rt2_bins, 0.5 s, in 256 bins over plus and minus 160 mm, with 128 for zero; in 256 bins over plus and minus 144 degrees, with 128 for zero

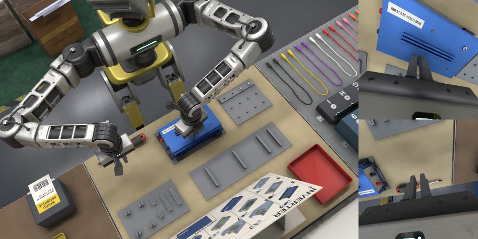R 368 -250 120, 0 0 -100, 5 -100 0, 11. L 381 12 72, 0 -1 -100, -25 97 -1, 8. Base. Camera 835 -209 1155, -43 17 -89, 48 87 -7

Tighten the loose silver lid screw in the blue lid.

0 128 128 128 128 128 128 230 129 128 128 128 128 75 255 128 128 128
